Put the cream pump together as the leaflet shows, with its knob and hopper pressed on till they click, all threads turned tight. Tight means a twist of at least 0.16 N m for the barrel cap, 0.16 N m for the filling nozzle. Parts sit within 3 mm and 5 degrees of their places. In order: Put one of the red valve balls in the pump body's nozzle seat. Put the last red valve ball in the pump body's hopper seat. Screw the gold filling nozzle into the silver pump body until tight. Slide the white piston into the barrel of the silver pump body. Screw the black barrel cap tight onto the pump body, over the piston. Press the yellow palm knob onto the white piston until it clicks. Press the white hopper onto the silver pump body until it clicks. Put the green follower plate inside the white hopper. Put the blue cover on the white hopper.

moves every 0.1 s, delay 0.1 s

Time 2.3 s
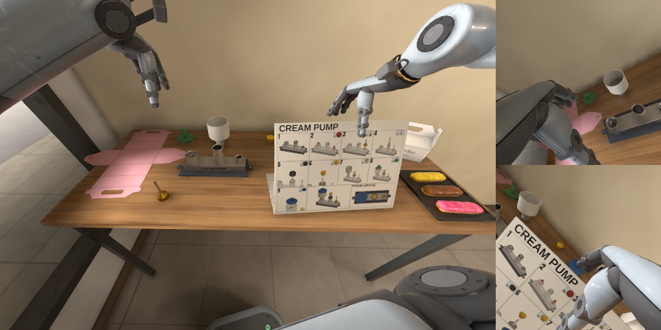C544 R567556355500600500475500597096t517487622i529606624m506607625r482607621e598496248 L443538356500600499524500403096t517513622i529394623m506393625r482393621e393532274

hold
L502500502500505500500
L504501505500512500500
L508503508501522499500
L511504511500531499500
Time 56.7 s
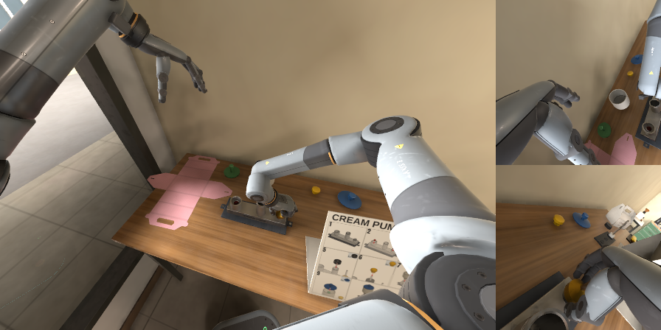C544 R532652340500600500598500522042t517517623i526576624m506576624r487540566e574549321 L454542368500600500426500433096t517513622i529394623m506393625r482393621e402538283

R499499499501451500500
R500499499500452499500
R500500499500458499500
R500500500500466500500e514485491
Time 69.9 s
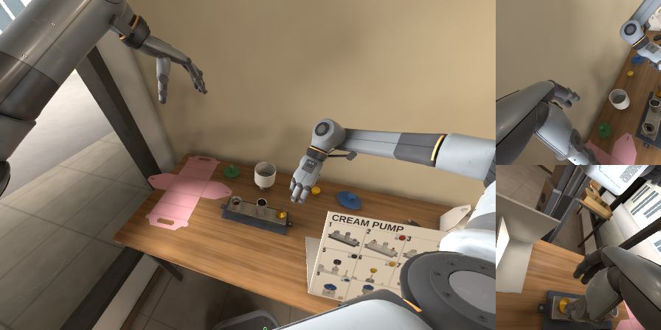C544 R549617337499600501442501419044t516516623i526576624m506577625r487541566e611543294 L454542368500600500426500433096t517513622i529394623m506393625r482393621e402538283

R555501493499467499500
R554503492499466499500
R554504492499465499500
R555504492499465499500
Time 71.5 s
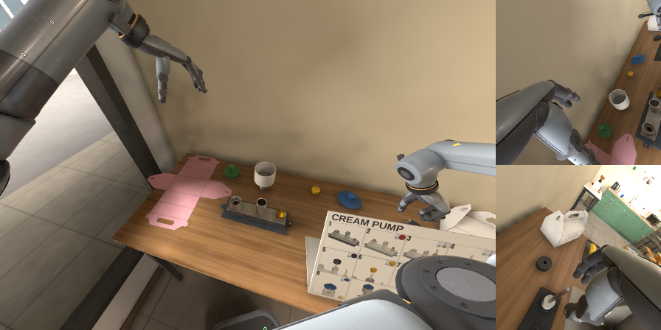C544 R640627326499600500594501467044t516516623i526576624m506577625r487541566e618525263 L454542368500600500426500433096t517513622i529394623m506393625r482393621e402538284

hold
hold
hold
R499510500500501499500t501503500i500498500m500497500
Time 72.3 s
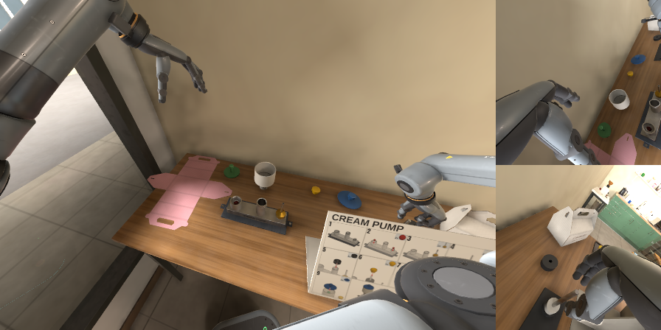C544 R643637326500600500596500472036t517520623i526573624m506573625r487541566e619529267 L454542368500600500426500433096t517513622i529394623m506393625r482393621e402538283

R500503499500500499500t500503500i500496500
R499499500t500499500i500501500m500499499
Rt500507499i500498500m500496499r500500499
Rt500501500i500499500m500501500r500499500
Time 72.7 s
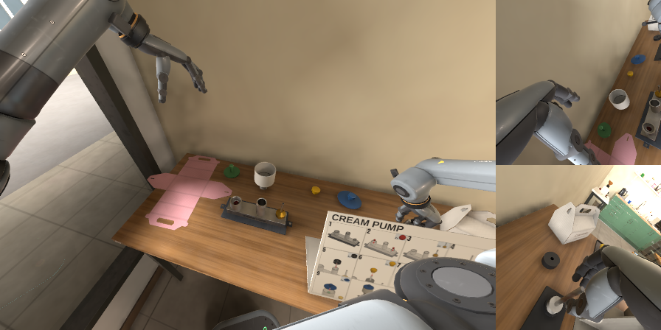C544 R643640325501600500596499472029t517523623i526569624m506568625r487541566e619530269 L454542368500600500426500433096t517513622i529394623m506393625r482393621e402538284

Rt500506499i500497500m500497500
Rt500499500i500499500m500502500r500500501 L496501498500499500500
Rt500506499i500498500m500497499r500500499 L487503493500498500500
Rt500498501i500500501m500502501r500501500 L477509488500495500500
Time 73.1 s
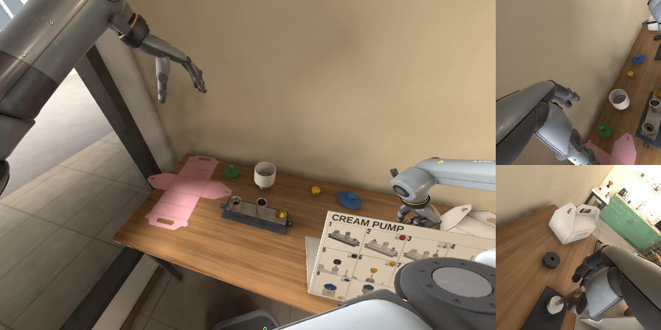C544 R643640325501600500596499472023t517527623i525568624m506566624r487540567e619530268 L453542367500600500426500433096t517513622i529394623m506393625r482393621e401538283

Rm500501501 L469518485500492500500
Ri500501500r500500501 L464525483500490500500
Rm500501500 L464528482500489500500
L466530482500489500500
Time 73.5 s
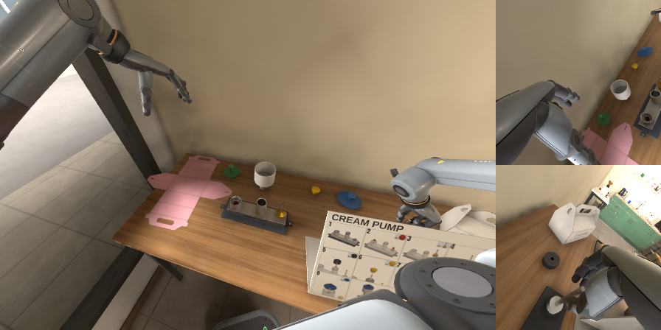C544 R643640326501600500596499472025t517526624i525568625m506568625r487541567e619530268 L441549361500600500434500425096t517513622i529394623m506393625r482393621e390544274

L467531483500490500500
L473528486499492500500e482508470
L481524490499494500500e487504477
L489516495
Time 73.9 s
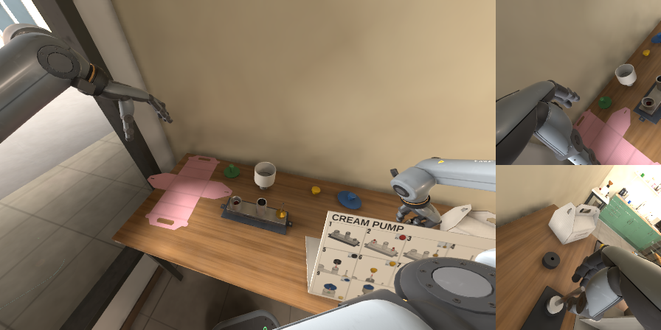C544 R643640326501600500596499472026t517525624i525568625m506568625r487540567e619530269 L427562354500600500446500416096t517513622i529394623m506393625r482393621e380550259

L496507499500499501500
hold
L500500500500500500500
hold
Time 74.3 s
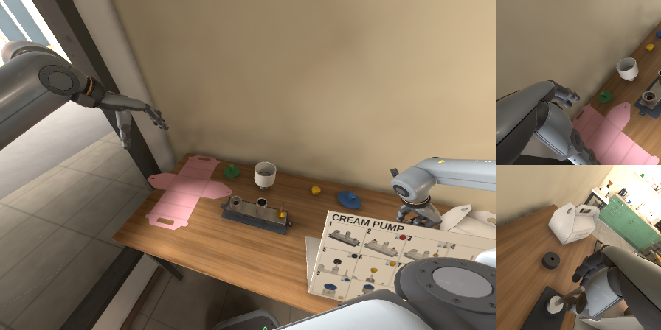C544 R643640325501600500596499472026t517525624i525568625m506568625r487540567e619530268 L425566352500600500449500414096t517513622i529394623m506393625r482393621e378550255

hold
Rt500506500i500495500m500495500
hold
Ri500495500m500494500
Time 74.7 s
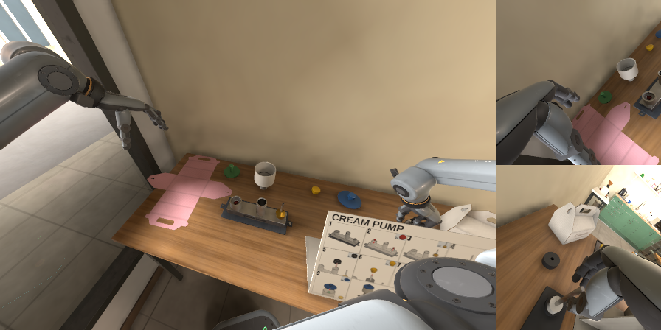C544 R643640326501600500596499472025t517526624i525567625m506567625r487540567e619530268 L424567352500600500449500414096t517513622i529394623m506393625r482393621e378550255

Rt500505500i500495500m500494500
Rt500505500i500495500m500494500
Rt500505500i500495500m500494500
Rt500505500i499495500m500494500
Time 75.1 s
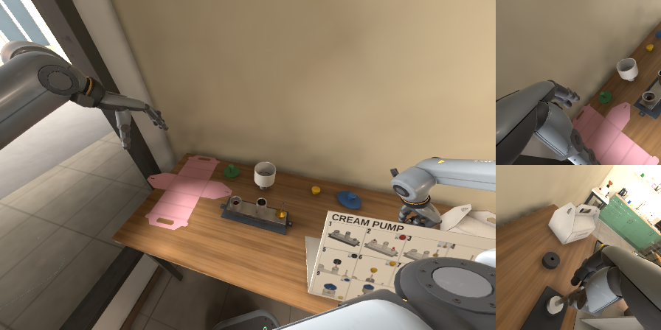C544 R643640326501600500596499472010t517533624i525560625m506560625r487540567e619530268 L424567352500600500449500414096t517513622i529394623m506393625r482393621e378550255

Rt500505500i500495500m500494500
Rt500500499i499494500m500499500
Rt500503498i500499499m500497498
Rt500508497i500498498m500495497r500500498
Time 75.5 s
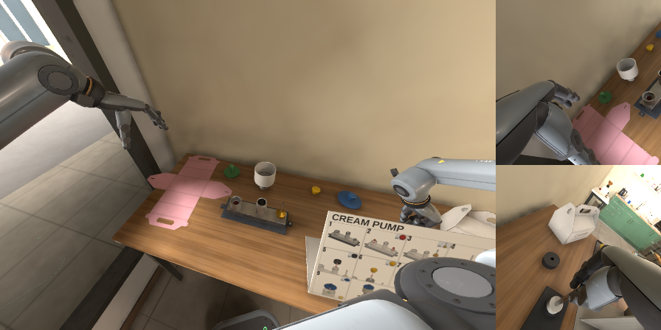C544 R643640326501600500596499472003t517536624i524555625m506556626r487540567e619530268 L424567352500600500449500414096t517513622i529394623m506393625r482393621e378550255

Rt501513496i500497498m500493497r500500497
R500494500t501513496
R500483499t500510497r500500497
R497469500t499507498i500498499m500494497r500500497
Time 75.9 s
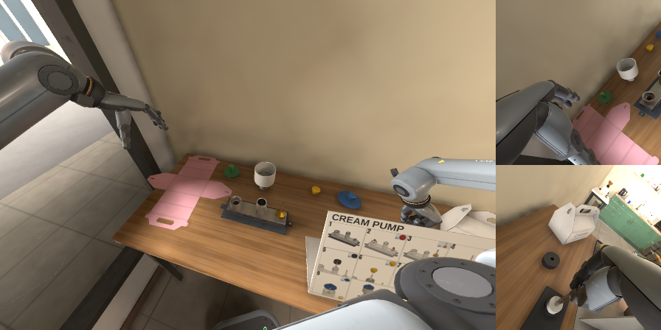C544 R643639325501600500596499472000t518538623i524553624m506556625r487540564e619530268 L424567352500600500449500414096t517513622i529394623m506393625r482393621e378550255

R491456501r500500497e499486477
R483451502t500508498m500493496r500500497
R473454503500500501500t500509497i500498499r500500497
R465460504t500510496i500497499m500492496 L500500500
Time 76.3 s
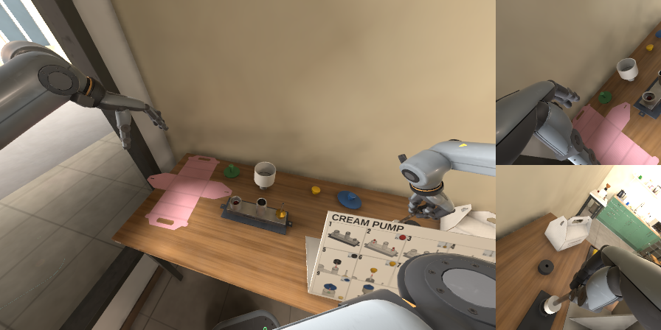C544 R639622326501600501596499473000t518538623i524553623m506555625r487540561e618524259 L424567352500600500449500414096t517513622i529394623m506393625r482393621e378550255

R459466507r500501498
R454472509r500501498
R451478509t499510497
R449482509
